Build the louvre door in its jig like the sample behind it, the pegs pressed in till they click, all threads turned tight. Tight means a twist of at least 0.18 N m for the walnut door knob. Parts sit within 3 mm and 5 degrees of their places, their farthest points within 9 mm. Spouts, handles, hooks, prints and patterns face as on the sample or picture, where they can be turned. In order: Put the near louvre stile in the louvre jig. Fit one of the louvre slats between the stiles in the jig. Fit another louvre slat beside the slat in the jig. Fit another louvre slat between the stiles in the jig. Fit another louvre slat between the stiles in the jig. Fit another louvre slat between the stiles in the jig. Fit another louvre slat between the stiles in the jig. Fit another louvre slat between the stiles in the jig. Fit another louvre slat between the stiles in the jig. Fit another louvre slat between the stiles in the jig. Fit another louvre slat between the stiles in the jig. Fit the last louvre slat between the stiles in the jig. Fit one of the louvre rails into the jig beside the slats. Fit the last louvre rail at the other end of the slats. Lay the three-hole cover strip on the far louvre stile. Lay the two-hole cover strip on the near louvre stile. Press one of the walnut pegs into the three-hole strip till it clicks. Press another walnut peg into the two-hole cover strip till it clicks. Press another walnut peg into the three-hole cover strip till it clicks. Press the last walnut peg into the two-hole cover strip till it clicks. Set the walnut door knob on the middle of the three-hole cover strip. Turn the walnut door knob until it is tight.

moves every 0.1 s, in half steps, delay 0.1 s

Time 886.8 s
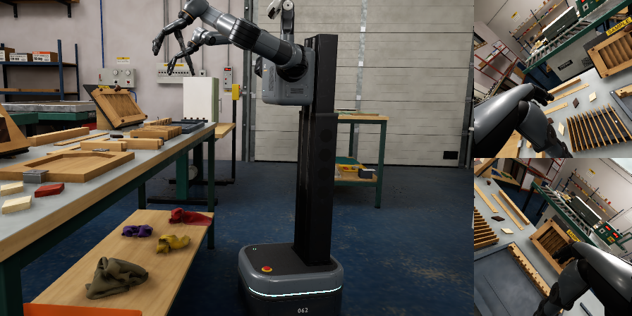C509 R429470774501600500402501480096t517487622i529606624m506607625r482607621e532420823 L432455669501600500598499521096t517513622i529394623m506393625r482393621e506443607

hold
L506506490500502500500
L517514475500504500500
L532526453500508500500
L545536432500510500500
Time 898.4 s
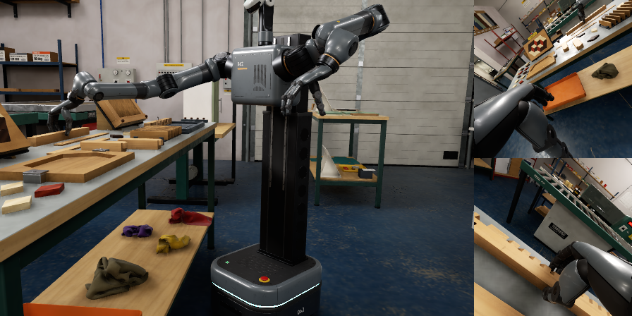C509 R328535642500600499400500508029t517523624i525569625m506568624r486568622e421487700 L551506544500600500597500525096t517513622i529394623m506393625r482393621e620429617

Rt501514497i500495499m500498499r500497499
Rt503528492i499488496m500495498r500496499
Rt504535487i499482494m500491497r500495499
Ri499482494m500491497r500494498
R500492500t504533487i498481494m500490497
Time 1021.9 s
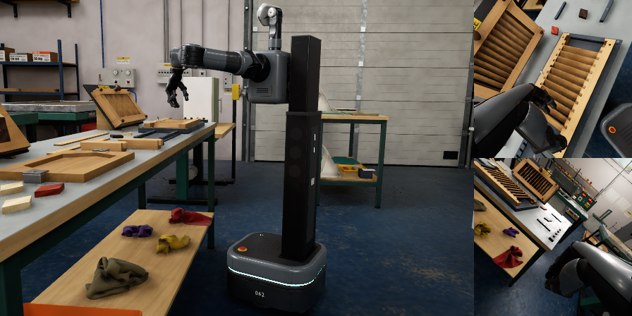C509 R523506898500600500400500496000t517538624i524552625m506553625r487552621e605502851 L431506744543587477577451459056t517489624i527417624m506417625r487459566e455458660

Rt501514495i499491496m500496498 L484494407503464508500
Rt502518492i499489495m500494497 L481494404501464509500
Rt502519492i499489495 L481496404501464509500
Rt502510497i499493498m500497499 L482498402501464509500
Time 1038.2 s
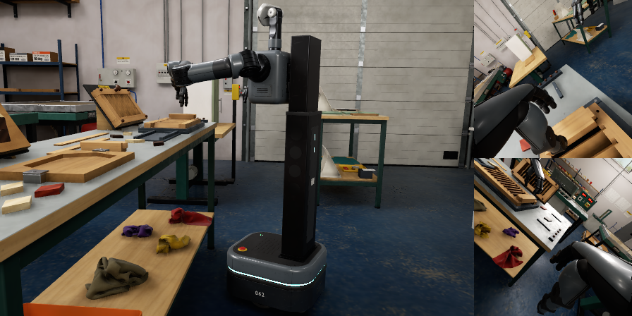C509 R523506898500600500400500496084t515496624i528598626m506595627r488535578e605502851 L424511815503600500493500400057t517490623i527417625m506417624r487460567e440475706

Rm500507498
Rt501499500r500501498
Ri500501499m500502500
Ri500499500
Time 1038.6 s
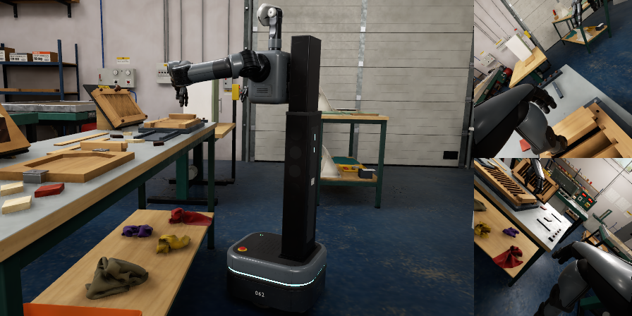C509 R523506898500600500400500496096t516486621i529607623m506606624r487540567e605502851 L424511815503600500493500400057t517490623i527417625m506417624r487460567e440475706

hold
R492500494501496498500t500506502i499491502m500493500 L499500493500498500500t500495500i500505500m500505500
R475500481501490498500t500511502i499485502m500488500 L494500482498490499500
R454500466503482499500t500512502i498484501m500488500 L486502471498480499500i500505500
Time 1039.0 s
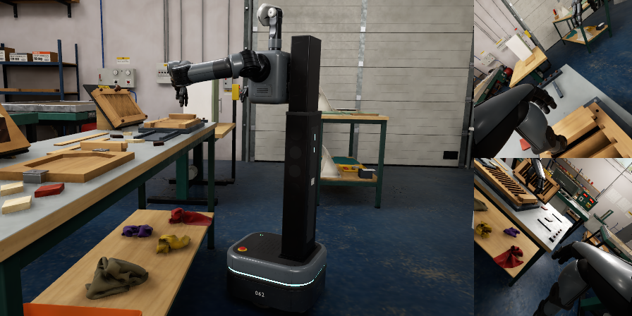C509 R522506897500600500400500494096t517489623i529601624m506604625r487540567e605502852 L424511814503600500494500400053t517488623i527419625m506419624r487460567e440475705

R432500450503472499500t500511500i499489500m500488500 L480502455498472499500t500496500i500505500m500505500e502492453
R419500439501466498500t500510500i499491500m500488500 L477502445498466499500t500496500i500505500m500505500e504488443
R413500434501464498500t500510500i500496500m500489500 L476502443498464499500i500505500m500505500
R412500436503464499500t500505500i500496500m500495500 L476502443497464497500t500496500i500505500m500505500
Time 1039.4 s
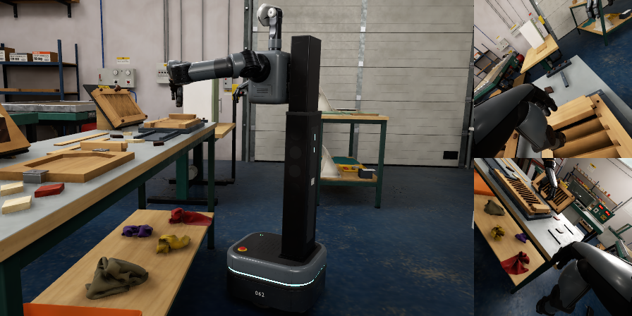C509 R507506886502600501404502472067t517503624i527586625m506588625r487540567e599500857 L419512804503600499517498401042t517483623i526425625m506425624r487460567e440474696

R412500436503464499500t500504500m500497500 L475502444497464497500t500496500i500505500m500505500
R412500436501462498500t500503500 L476502443496464498500i500505500m500505500
R412502436500462500500i500498500m500497500 L476502443496464498500t500496500i500505500m500505500
R412502436502464501500t500514499i499493500m500492499r500500498 L476504443498462499500t499496500i500505500m500505500
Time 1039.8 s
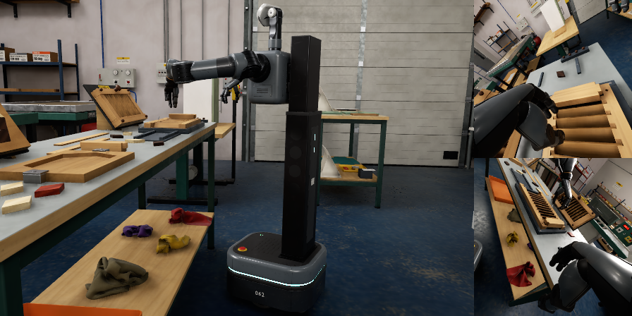C509 R490507873503600503414505450059t517508624i527584625m506584625r487540567e585495866 L415512794505600498540496408033t517479624i526430625m506430624r487460567e443473685

R411500433500464500500t500501500i500499500m500499500r500500499 L476502443498464499500t499496500i500505500m500505500
R411500433501462498500i500501500m500502500r500501500 L476502443496464498500t500496500i500505500m500505500
R411502433503462499500r500500501 L476502443496464498500t500495500i500505500m500505500
R411502433502464501500i500502500 L476502443496464498500t500495500i500505500m500505500
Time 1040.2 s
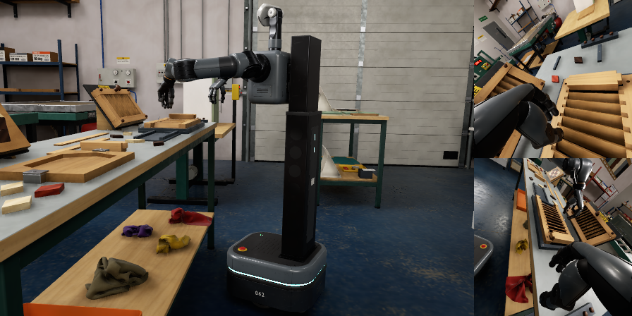C509 R469507858504600506434507425053t517512624i527582625m506582625r487540566e564493870 L409513779507600498566494425021t517475624i525437625m506437624r487460567e446471676

R411500433500464500500 L476504443496462498500t500495500i500505500m500505500
R413500434501464498500 L478502443498464499500t500495500i499505500m500505500
R413500434503462499500 L476502443496464498500t500495500i499505500m500505500
R412500436502462501500 L476502443496464498500t500495500i499506500m500505500e514484476
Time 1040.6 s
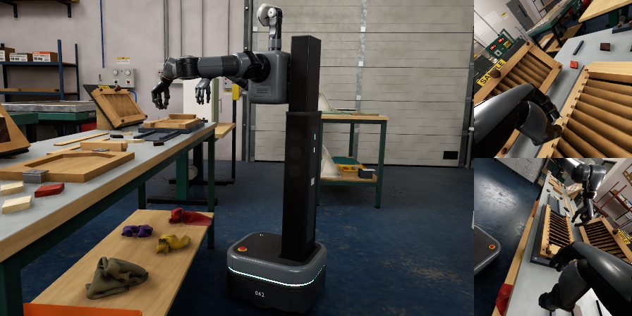C509 R449507843504600507457508410056t517511624i527583625m506583625r487540567e540491866 L404513767509600498584492447010t517469624i524443625m506443625r487460567e450469669

R414502436502464501500 L476502443496464498500t500495500m500505500e514482477
R419502439503466499500 L476502443496464498500t500495500i500504500m500504500e513482479
R430502445503470499500 L478504443496464498500t500495500
R444510457502478501500 L480502449498466499500t500495500
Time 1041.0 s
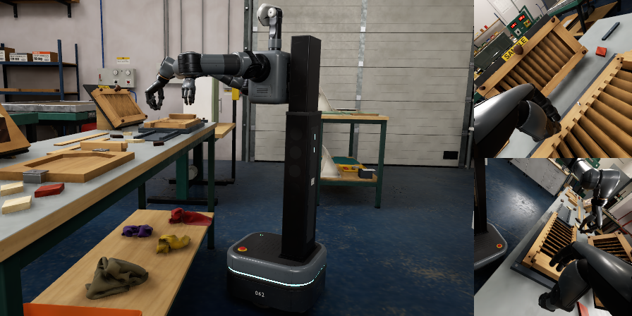C509 R431508830503599510483510402056t517511624i527583625m506583625r487540567e516484856 L399514754510599498595490472000t517463624i524448625m506448625r487460567e453466664

R468526474500486500500 L483504458498472499500i500501499
R485534489499492502500 L489514469498480499500t501489496i500506497m500505497r500500499
R494532498 L492530482498488499500t503476489i499513494m500511494r500500497
R499522502 L496538490498494499500t503480491i499511495m500509495
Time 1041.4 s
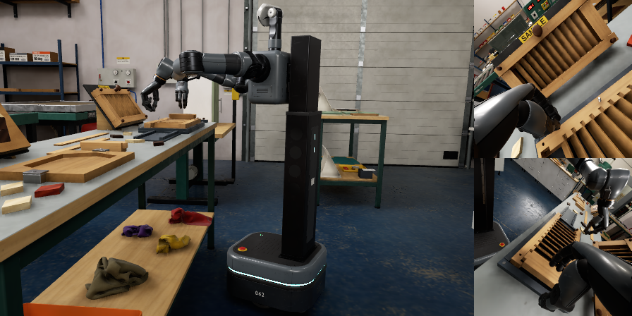C509 R424513825502599510493510401056t517511624i527583625m506583625r487540567e507481847 L395516746511599499599489491000t517459623i524449625m506450624r487460567e455464661

L500534496t502490496i499507497m500504498r500500497
L500520500t501499499i500502499m500499500r500500497
Lt500501500i500501500m500499501r500500497
Lr500500497
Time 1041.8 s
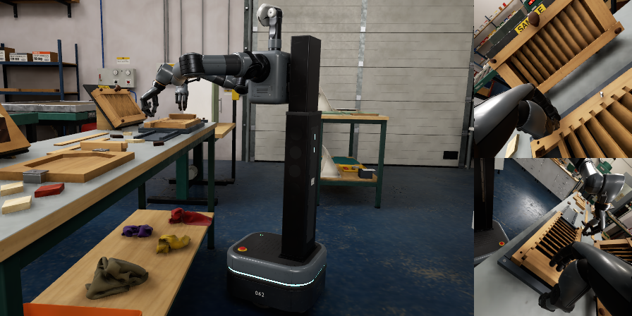C509 R424515825501599510493510401056t517511624i527583625m506583625r487540567e507482847 L395522745512599499599488492000t517459623i524448624m506451623r487460563e455467661

Lr500499498
Lt500498499
L500508500501498503500r500499500
L499520502500498506500
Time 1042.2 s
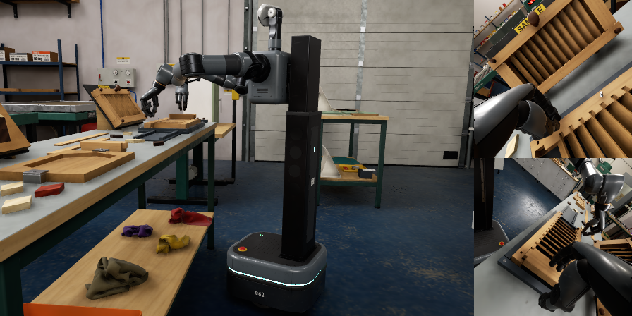C509 R424515825501599510493510401056t517511624i527583625m506583625r487540567e508482847 L395522745511599499599489492000t516460623i524448625m506450624r487459560e455467661

R500508500 L500528504500500506500
R501520503502500501500 L498528504i500502499r500500501
R501528503 L499524502
R501528503 L498522499
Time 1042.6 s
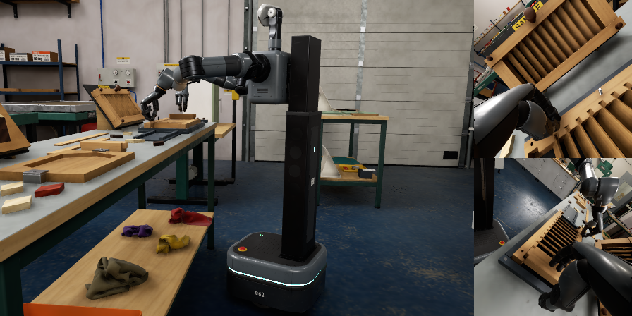C509 R424517825501599511493511401056t517511624i527583625m506583625r487540567e508483847 L394527745508600499599492493000t516460623i524449625m506450624r487459561e455470661

R500530500500502500500 L500524500
R497534501 L498530499
R495540502 L498532499499500497500
R493542501i500503500 L498536499t501497499i500498501
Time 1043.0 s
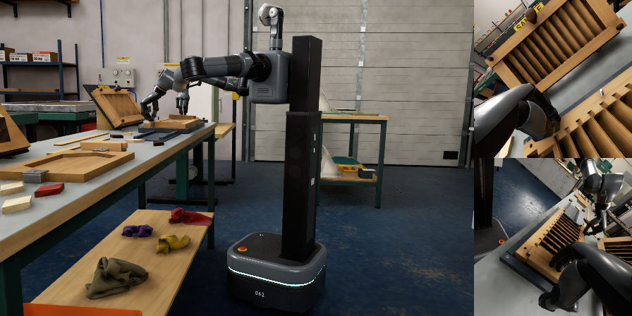C509 R425523825500599511492511401054t517511624i527580625m506582624r487540567e509485847 L393528746506600500600494493000t516462623i524452623m506451624r487459561e455471662

R496540500 Lt503481493i500506498m500507496
R497546503i501506501 Lt506466483i499514493m500514491r500500499
R496550505i501508501m500504501 L498536499t508458474i498520489m500518487r500499498
Ri501510502 L496536500r500500497
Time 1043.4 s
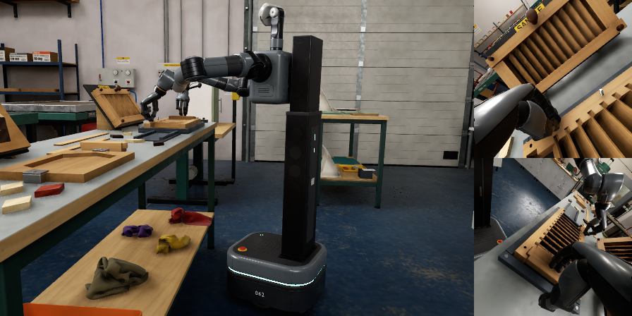C509 R425524824499600509492509401052t517510624i526577623m506580624r487540567e509486846 L393528746505600501600495493000t515459622i524452624m506453623r487459561e455471662

Ri501511502m500506502 Lr500499497
Ri501512502m500507502 L496534500t509461476
Ri501514502 L494534500r500499498
Ri501515502m500508502 L493534501
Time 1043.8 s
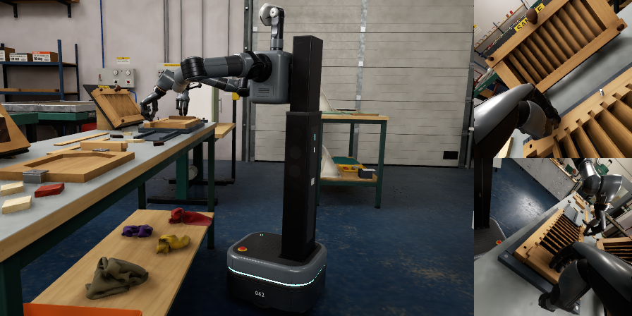C509 R425524825499600507492507401052t517510624i526577624m506580624r487540567e509487846 L393528746505600501600495493000t515457622i524453623m506453622r487458558e454471662

Ri501516501m500508502 Lt509461475
Ri502516501m500508502
Ri502517500m500508501
Ri502518500m500509501
Ri502519500
Ri502519500 L493534501
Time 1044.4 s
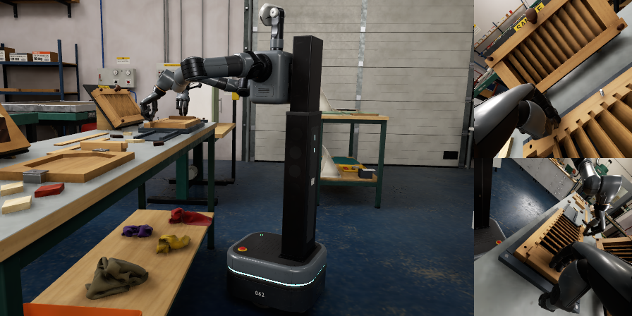C509 R425524825499600507492507401053t517510624i526579624m506582624r487540567e509487846 L393528746505600501600495493000t515457622i523453623m506453622r486458557e454471662

Ri502520499 L491536501
Ri502520499m500508501 L491538501
Ri502521499 L489540500
L489542500
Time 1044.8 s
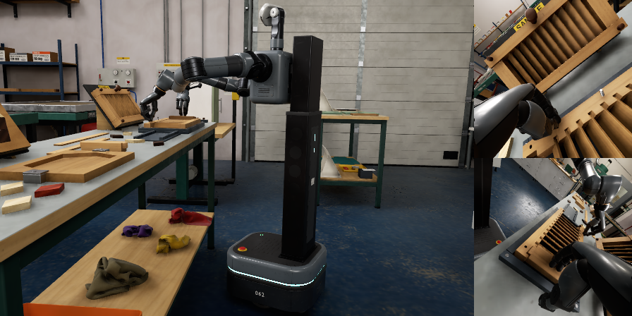C509 R425524825499600507491507401055t517510624i527580624m506584624r487540567e509486846 L393528746506600500600494493000t515457622i523453623m506453622r486458557e454472662

Ri502521499
Ri502522499m500507502 L489542500
hold
Ri502523499
Ri502523498 L487542499
Rm500505502 L485542500
Ri502523497m500505501 L483542499
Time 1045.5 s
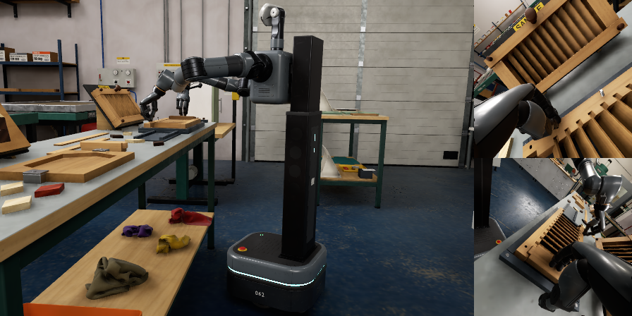C509 R425524826499600508491507401056t517510624i527581625m506585625r487540567e509486846 L393528746506600500600494492000t515457622i523453623m506453622r486458557e454472662

Ri502524497
hold
Rm500504502 Lt508463478i498521490m500517490
Ri502524498 Lt507467482i498519491m500515491
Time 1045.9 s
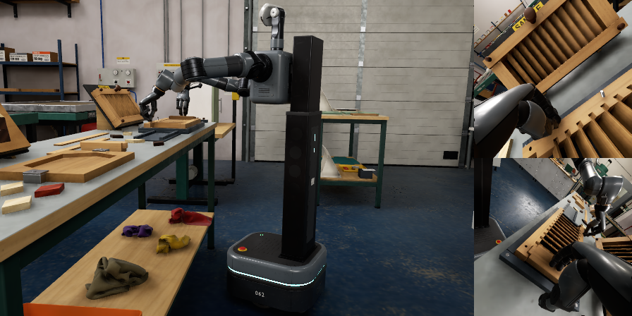C509 R425524826499600508491507401056t517510624i527581624m506585624r487540567e509487846 L392528746506600500600494492000t515457622i524452623m506453622r486458557e454472663

R495544496m500503502 L490540498t507471485i499517492m500513492r500500501
R493530495i502525498 L493538497t506475489i499514494m500510494
R494516493i502524497m500502501 L496538498t505479491i499511495m500508495r500501502
R493502491 L499536497t504484494i499508497m500506497r500501502
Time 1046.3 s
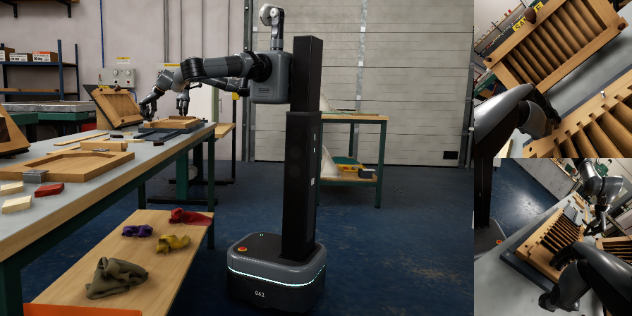C509 R425523826499600508491508401058t517510624i527584625m506586625r487540567e509486846 L392528746506600500600494492000t515458622i523453624m506453623r486458557e454472663

R492486488i500502499m500501500 L502536496t504488496i500505498m500504498r500501503
R491488479i498484502m500498499 L504534495t503493498i500503499m500502499
R491502479i498479503m500497499 L506534496t503496499i500503499m500501500r500501503
R492516488i498482502m500497499 Lt502496499
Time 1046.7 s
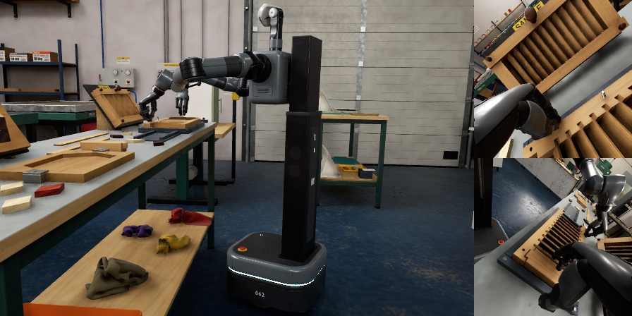C509 R425522823501599511492511401067t517510624i529601623m506586626r487540567e508486846 L392528746506600500600494493000t515458622i524451625m506452623r487459560e454471662

R494524498 Lr500500502
R497526501 Lr500500502
R497526501
R497528501
